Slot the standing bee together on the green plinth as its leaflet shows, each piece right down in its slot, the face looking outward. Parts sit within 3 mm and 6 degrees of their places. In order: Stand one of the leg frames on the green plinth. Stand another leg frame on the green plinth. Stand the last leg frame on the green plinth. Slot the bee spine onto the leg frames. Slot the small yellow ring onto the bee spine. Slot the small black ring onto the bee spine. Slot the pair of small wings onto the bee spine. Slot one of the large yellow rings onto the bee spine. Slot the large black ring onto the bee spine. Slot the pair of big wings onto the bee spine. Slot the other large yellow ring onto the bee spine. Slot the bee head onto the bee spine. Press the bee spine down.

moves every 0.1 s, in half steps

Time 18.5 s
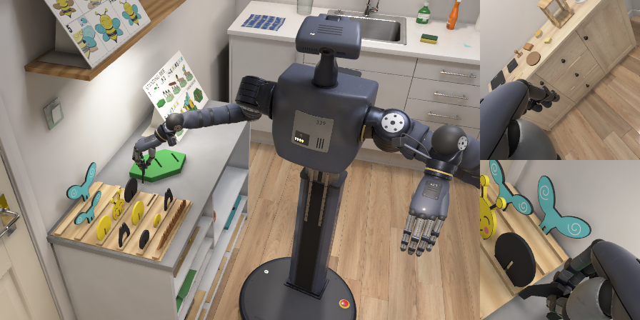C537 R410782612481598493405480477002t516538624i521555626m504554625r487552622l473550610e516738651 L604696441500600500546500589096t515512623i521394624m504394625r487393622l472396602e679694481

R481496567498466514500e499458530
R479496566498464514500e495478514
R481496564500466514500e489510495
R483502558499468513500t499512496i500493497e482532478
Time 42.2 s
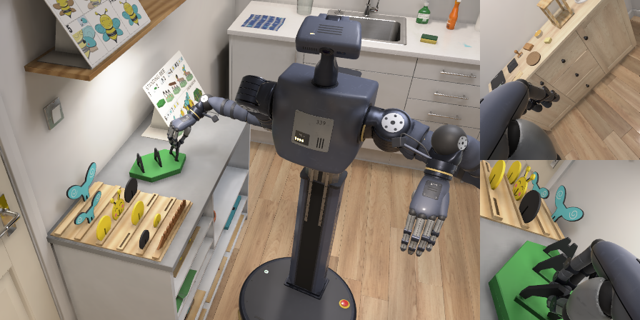C537 R438787654470594482426465443002t515537624i522555626m504554625r488551622l473551609e536746641 L604696441500600500546500589096t515512623i521394624m504394625r487393622l472396602e679693482

R510506510
R510504507
R509504503503502497500
R503502500506502494500
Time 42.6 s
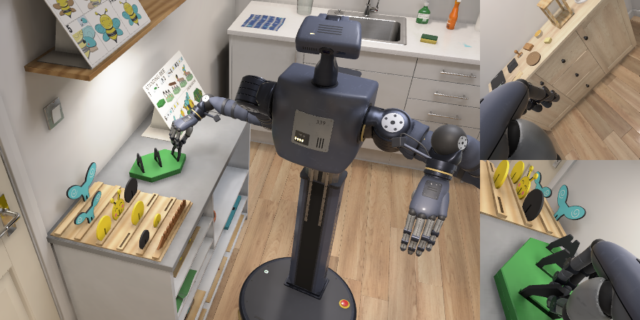C537 R440788656472594482426467442002t515537624i522555626m504554625r488551622l473551609e537745641 L604696441500600500546500589096t515512623i521394624m504394625r487393622l472396602e679693482

R496500496510500493500
R491498492512500490500
R491498492514502488500
R493500490514502488500
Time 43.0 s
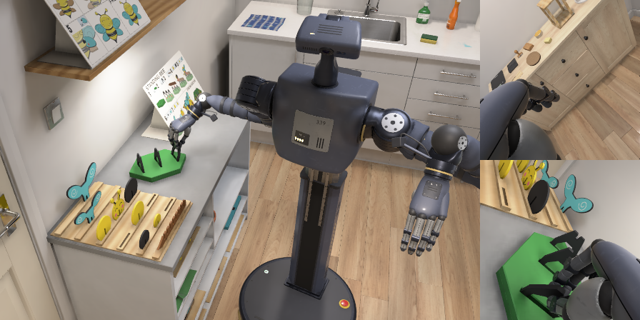C537 R439788655478597490423477440002t515537624i522555626m504554625r488551622l473551609e537743643 L604696441500600500546500589096t515512623i521394624m504394625r487393622l472396602e679693482

R494500492511500488500
R494500492507500490500
R493500493505500491500
R493500493504500490500
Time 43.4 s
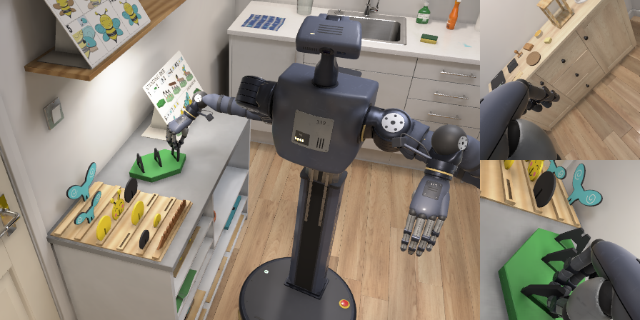C537 R439788653485599496422486439002t515537624i522555626m504554625r488551622l473551609e536741646 L604696441500600500546500589096t515512623i521394624m504394625r487393622l472396602e679693482

R490504496501500487500
R487506499500500486500
R487512499500500489500
R489516500500500492500
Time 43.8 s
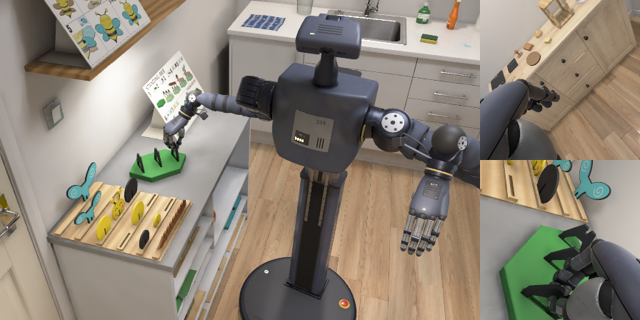C537 R437789653494600497421494439002t515537624i522555626m504554625r488551622l473551609e531739649 L604696441500600500546500589096t515512623i521394624m504394625r487393622l472396602e679693482

hold
R497502500
hold
hold
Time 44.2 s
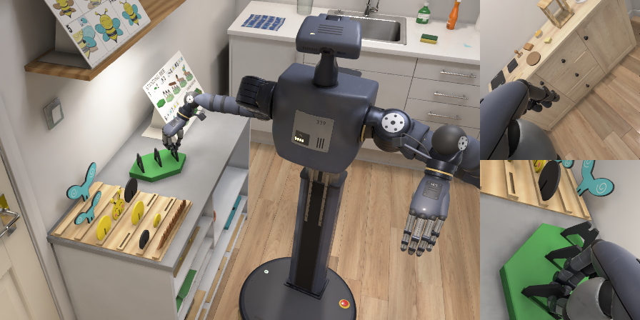C537 R436791653497600497421496439002t515537624i522555626m504554625r488551622l473551609e529739649 L604696440500600500546500589096t515512623i521394624m504394625r487393622l472396602e679693482

Rt499508497i499495498r500498499
R499500501t500503499i500498499m500499500r500499500
Rt500499500i500501500m500501500r500501500l500501500
R500500500t500498500i500502500m500503500r500502500l500502500
Rt500497500i500503500m500504500r500504500l500504500
Rt500496500i500504500m500505500r500505500l500505500
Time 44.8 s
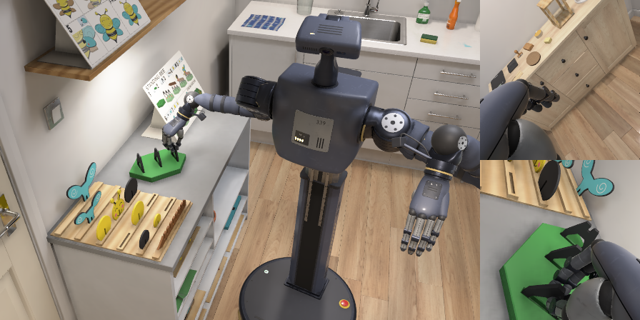C537 R436791653497600497421496439006t515535624i521557626m504556625r487553622l473552609e529739649 L604696441500600500546500589096t515512623i521394624m504394625r487393622l472396602e679693482

Rt500494500i500508500m500508500r501508499l499510500
Rt500496500i500506500r500509500l500508500
Rr500507500l500508500
R500496500l500506500
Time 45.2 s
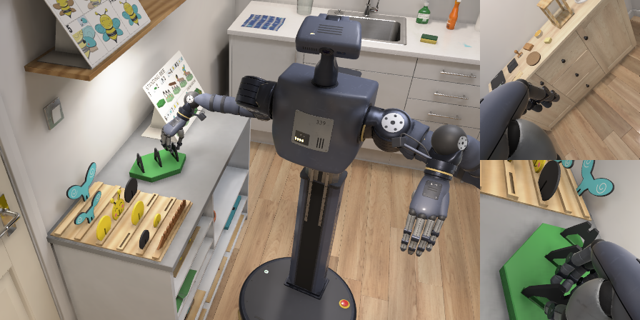C537 R436791653497600497421496439020t515530624i521564626m504564626r488563622l472563609e529739649 L604696441500600500546500589096t515512623i521394624m504394625r487393622l472396602e679693482

R499474499
R500450494r500501500
R502434474500504500500e510500498
R504430452500512497500t500499500i500501500m500501500r500501500l500501500e514512488
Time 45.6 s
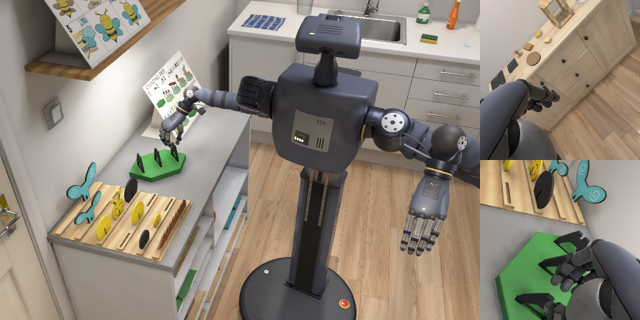C537 R436781650497600497420496440020t515529624i521564626m504564626r488565622l472567609e531738650 L604696441500600500546500589096t515512623i521394624m504394625r487393622l472396602e679694482

R504454424500520497500r500501500
R504484405501524499500
R504504397500524500500
R504512397499524499500
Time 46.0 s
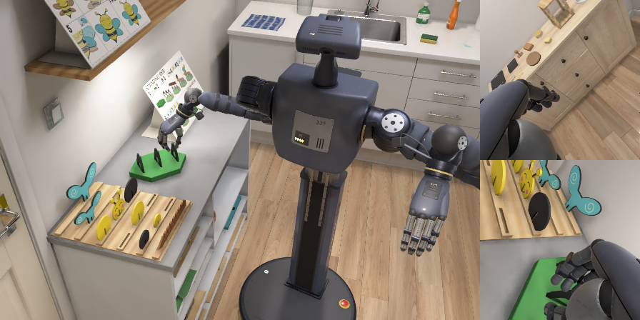C537 R437776631498600498411497454022t515528624i522565626m504565626r488566622l472568609e535742645 L604696440500600500546500589096t515512623i521394624m504394625r487393622l472396602e679694481

R504514397499526499500e508548447
R504514397500526500500e503554439
R506514395500524500500e498550438
R507514397500524497500e492536454
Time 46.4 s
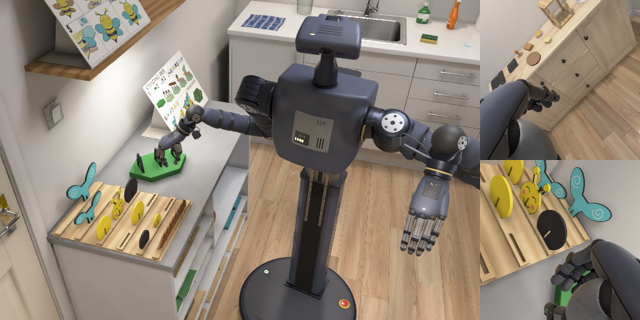C537 R438779609498600498404498472022t515528624i522565626m504565626r488566622l472568609e536753633 L604696441500600500546500589096t515512623i521394624m504394625r487393622l472396602e679694481

R506512398500526497500e483526465
R503512398501526499500e474522475
R503512398500526500500e461520483
R504514397500524500500e450522483
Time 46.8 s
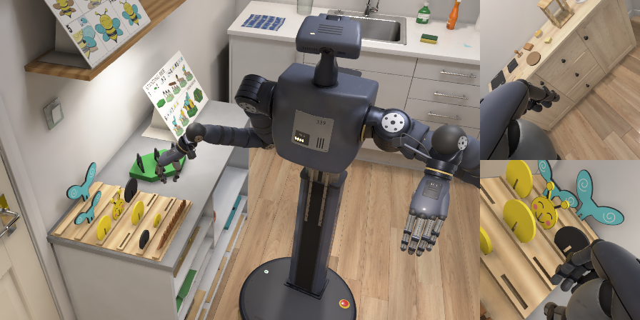C537 R439782586499600499400499491022t515528624i522565626m504565626r488566622l472568609e531758626 L604696441500600500546500589096t515512623i521394624m504394625r487393622l472396602e679694482

R506514398501524499500e436524478
R504512397501526499500e423522471
R504512397499526499500e414522463
R504514399499526499500e418524444
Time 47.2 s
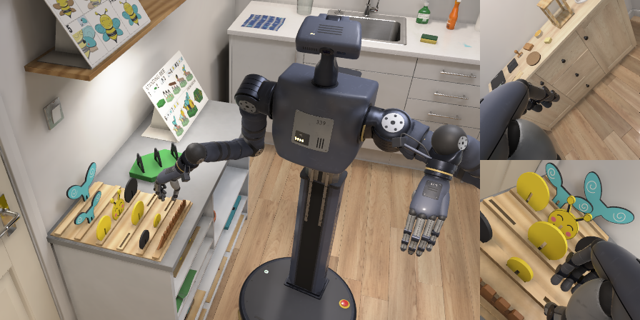C537 R441784563499600499400499510022t515528624i522565626m504565626r488566622l472568609e515763620 L604696441500600500546500589096t515512623i521394624m504394625r487393622l472396602e679694481

R506514401500524497500e430524426
R504514405501522499500e447520417
R502522433500516500500e474514440
R502528466499508499500
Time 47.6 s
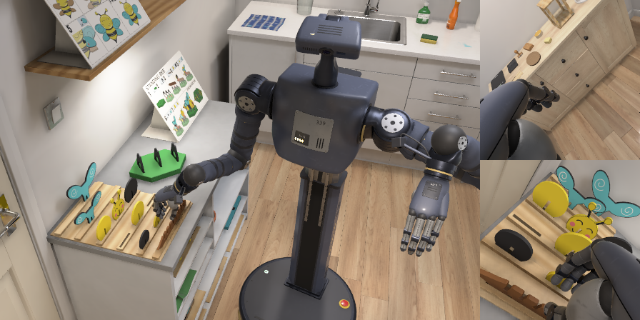C537 R441788545499600500403499526022t515528624i522565626m504565626r488566622l472568609e504768605 L604696440500600500546500589096t515512623i521394624m504394625r487393622l472396602e679694481

R503520489
R501508499500500500500
hold
hold
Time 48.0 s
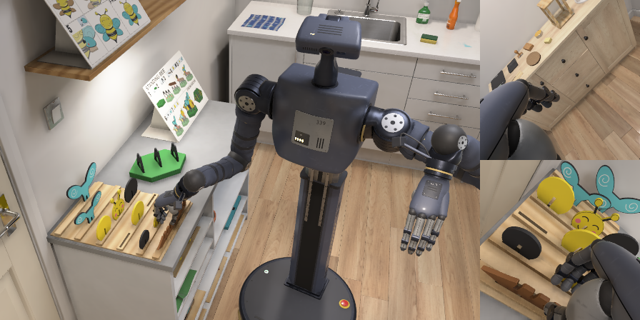C537 R442791543500600500404500527022t515528624i522565626m504565626r488566622l472568609e505768603 L604696441500600500546500589096t515512623i521394624m504394625r487393622l472396602e679694481

R499520501t500501500i499499500m500499500r500498500l500498500
R497540503499500499500t500505499i499497499m500498499e502496518
R500546503t500502500i500498500m500498500r500498500e496494521
R499540501t500504499i500498499r500494500l501494500e491494519
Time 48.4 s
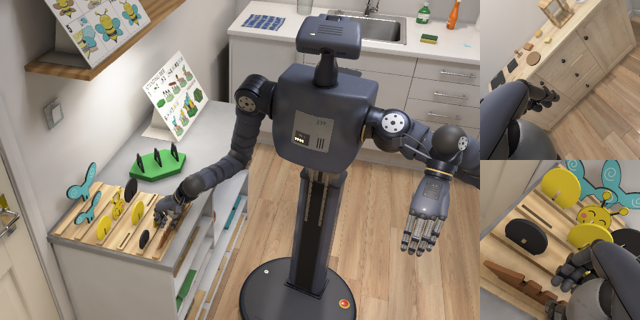C537 R441798543500600500404500527017t515531624i521563625m504564625r488564622l472566609e505767606 L604696441500600500546500589096t515512623i521394624m504394625r487393622l472396602e679694481

R500526500t500501500i500498500m500497500r500497500l501497500e493496513
R500510500t500503500i500496500m500495500r500495500l500495500
Rm500495500r500495500l500496500
Rt500503500i500496500m500495500r500495500
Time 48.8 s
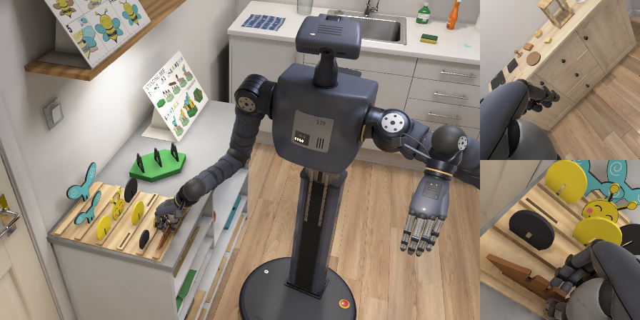C537 R442801543500600499404500527011t515534624i521560625m504559625r488558622l472560609e504767607 L604696440500600500546500589096t515512623i521394624m504394625r487393622l472396602e679694481

Rt500503500i500496500m500495500r500495500l500496500
Rt500503500i500496500m500495500r500495500l500496500
Rt500499500i500495500m500494500l500496500
Ri500495500r500500499l500497500
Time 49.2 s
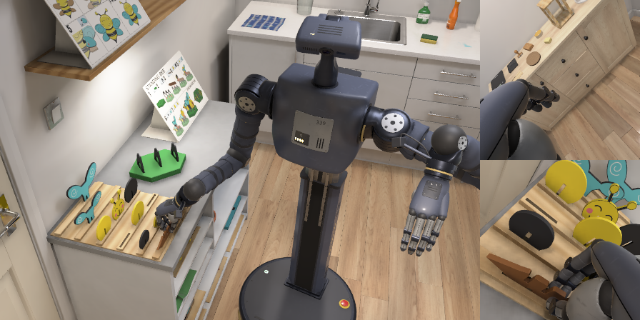C537 R442801543500600499404500527005t515535624i521555625m504553626r487553622l472555609e504767607 L604696441500600500546500589096t515512623i521394624m504394625r487393622l472396602e679694481

Rt500502500i500499500m500499500r500498499l500495500
Rt500509498i500499499m500500499
Rt501513496i500498498m500499498r500499500
Rt501513496i500496498m501497498r500498499l501500500
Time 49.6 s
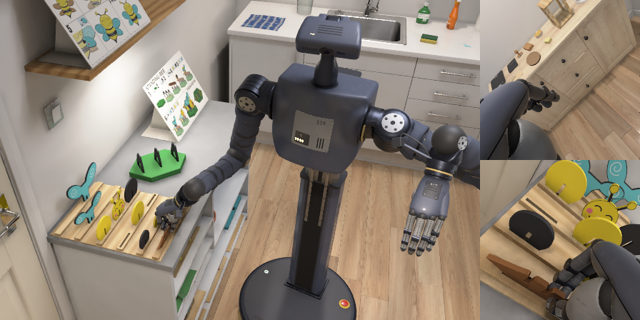C537 R442801543500600499404500527003t515535624i521553625m504553626r487552622l472551609e504767607 L604696441500600500546500589096t515512623i521394624m504394625r487393622l472396602e679694481

R500496500l501499500
R499474501
R497448506500502500500m500497499
R491430524500506500500
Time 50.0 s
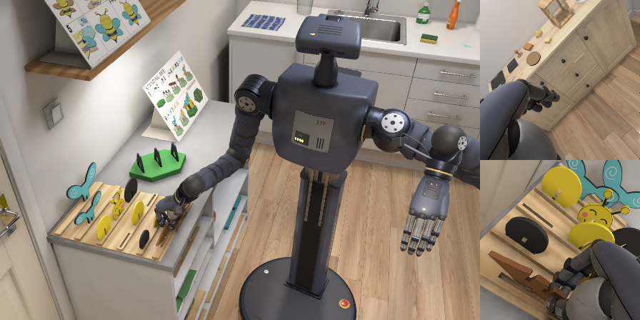C537 R441797544500600499404500527002t515536624i521553625m505553625r487552622l472551609e503767607 L604696441500600500546500589096t515512623i521394624m504394625r487393622l472396602e679694481

R484424546500510500500i499494498
R476442571503514500500e484488529
R467464590503518500500e491484544
R464480599503520500500e503484547
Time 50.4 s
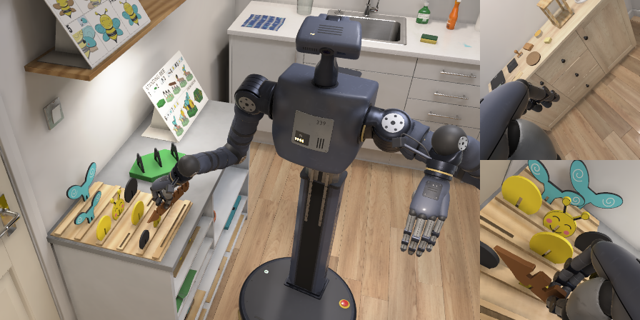C537 R437784555500600500406500535002t516537624i521554625m504552625r487551621l473550609e500765612 L604696440500600500546500589096t515512623i521394624m504394625r487393622l472396602e679694481

R465484601503520500500e508486544
R464486599501520501500e510486542
R464486599501520501500
R464486599503520500500
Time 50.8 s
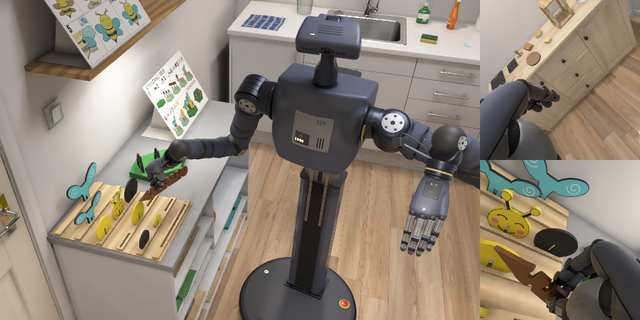C537 R429780577500600501413500549002t516537624i521554625m504552625r487551621l473550609e502761622 L604696441500600500546500589096t515512623i521394624m504394625r487393622l472396602e679694481

R465486601503520500500
R465486601503520500500
R466486600503520500500e498482528
R464486599503520500500e492482529
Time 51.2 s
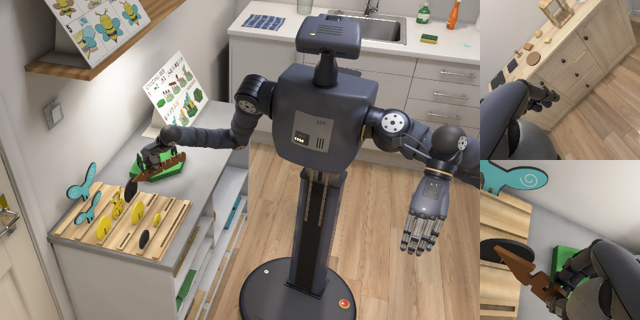C537 R422777599501600502421500561002t516537624i521554625m504552625r487551621l473550609e502758627 L604696441500600500546500589096t515512623i521394624m504394625r487393622l472396602e679694481

R464486599504520501500e491484524
R464488599504520501500e489484520
R464486599501520501500e485484519
R466486597501520501500e482484519
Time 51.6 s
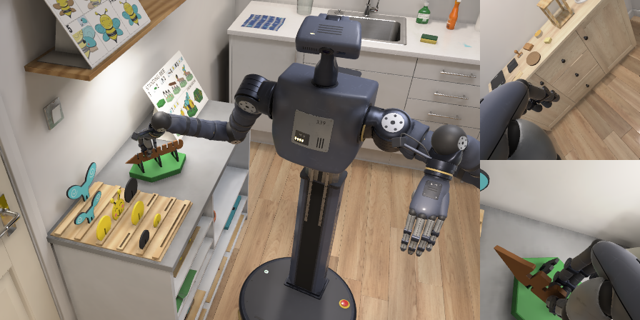C537 R413774623501600503432498574002t516537624i521554625m504552625r487551621l473550609e500755632 L604696441500600500546500589096t515512623i521394624m504394625r487393622l472396602e679693482

R469490591503518500500
R478510561503512500500
R489530529t499510497r501498499
R497524509501502501500
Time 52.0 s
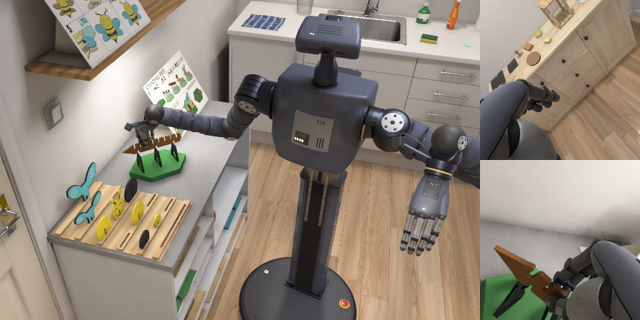C537 R408776637502600504439498579002t516537624i521554625m504552625r487551621l473550609e497753634 L604696441500600500546500589096t515512623i521394624m504394625r487393622l472396602e679694481

R501508501
hold
hold
R500502500503498500500
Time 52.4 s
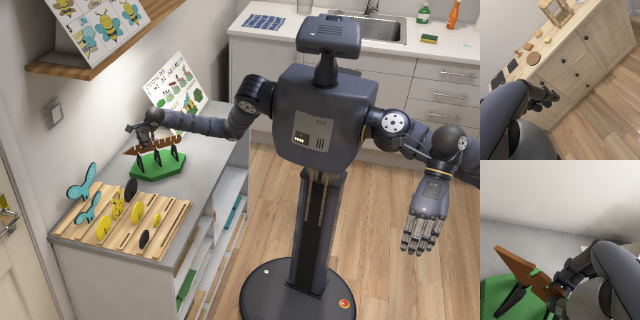C537 R408777638501600504440497580002t515537624i521554625m504552625r488551621l473550609e498753634 L604696441500600500546500589096t515512623i521394624m504394625r487393622l472396602e679694481

R497506500504496498500
R497512500r500499500
R500516500
R501518499
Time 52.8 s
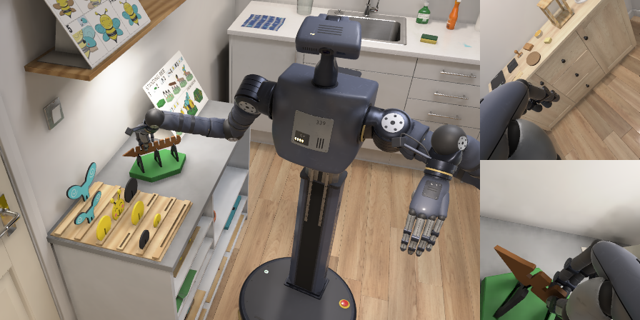C537 R407779638502600506438496579002t515537624i521554625m504552625r488551621l473550609e498753634 L604696441500600500546500589096t515512623i521394624m504394625r487393622l472396602e679694481

R500520500
R500524500
R500526500
R500516500
